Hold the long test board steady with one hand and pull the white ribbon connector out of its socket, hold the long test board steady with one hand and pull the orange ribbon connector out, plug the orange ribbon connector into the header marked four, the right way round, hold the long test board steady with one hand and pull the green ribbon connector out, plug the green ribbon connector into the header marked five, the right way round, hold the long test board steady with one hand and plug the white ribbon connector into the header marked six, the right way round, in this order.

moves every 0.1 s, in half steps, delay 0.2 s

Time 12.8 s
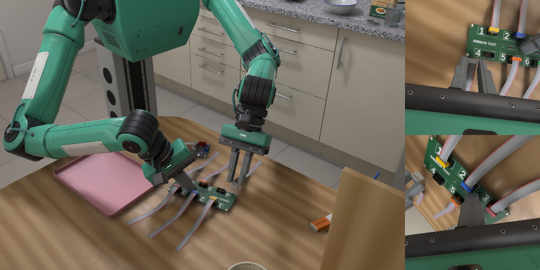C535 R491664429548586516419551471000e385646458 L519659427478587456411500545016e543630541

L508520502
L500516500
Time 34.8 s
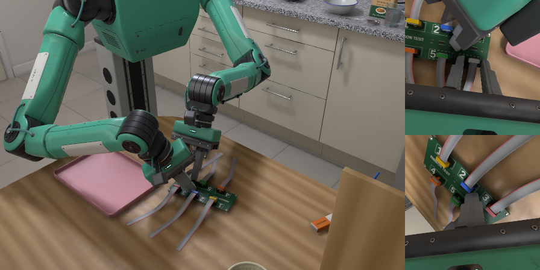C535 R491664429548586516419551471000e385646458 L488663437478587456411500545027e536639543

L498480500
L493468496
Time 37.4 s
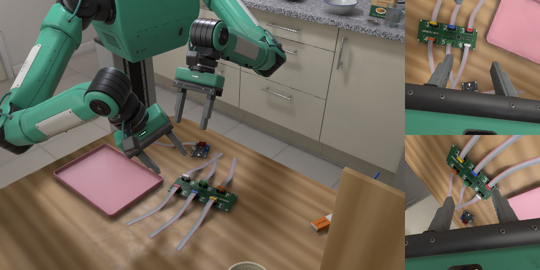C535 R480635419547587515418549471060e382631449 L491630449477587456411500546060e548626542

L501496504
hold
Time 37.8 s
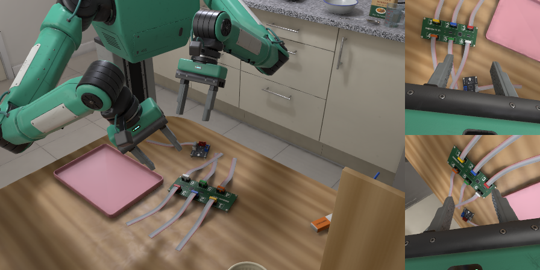C535 R478633419547587516418549471060e382631449 L492628451477587456411500546060e549626542

hold
L501500504
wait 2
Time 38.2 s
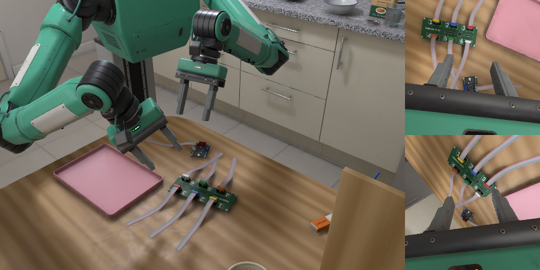C535 R478633419547587516418549471060e382631449 L492627451477587456411500546060e549626542

L499498504
R500500502
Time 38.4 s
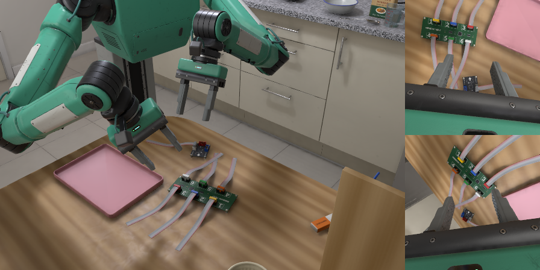C535 R478633419547587516418549471060e382631449 L492628451477587456411500546060e549626542

hold
hold
hold
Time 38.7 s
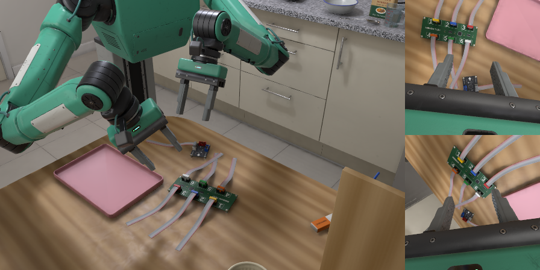C535 R478633418547587516418549471060e382631449 L492628451477587456411500546060e549626542

hold
hold
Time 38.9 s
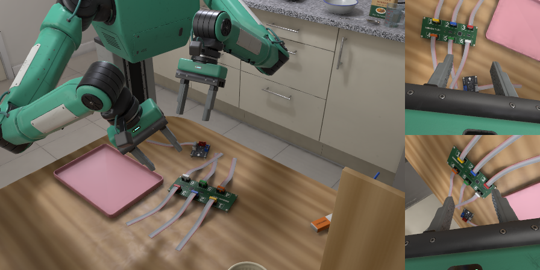C535 R478633418547587516418549471060e382631449 L492628451477587456411500546060e549626542

hold
hold
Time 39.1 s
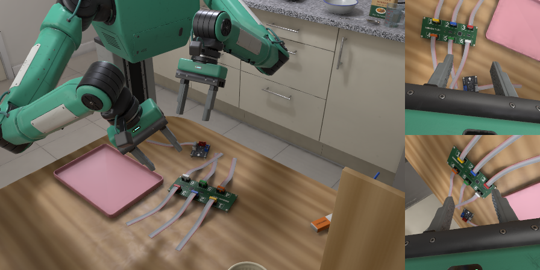C535 R478633418547587516418549471060e382631449 L492628451477587456411500546060e549626542

hold
hold
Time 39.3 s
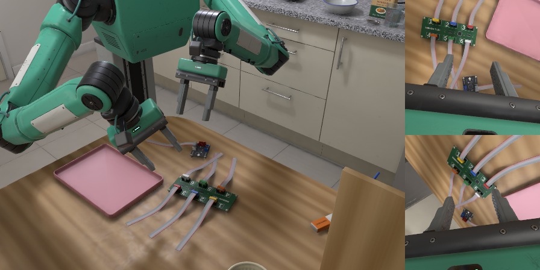C535 R478633418547587516418549471060e382631449 L492628451477587456411500546060e549626542

hold
hold
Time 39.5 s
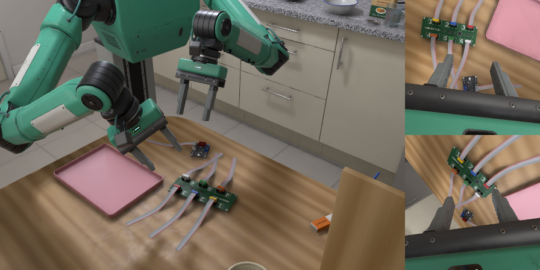C535 R478633418547587516418549471060e382631449 L492628451477587456411500546060e549626542

done
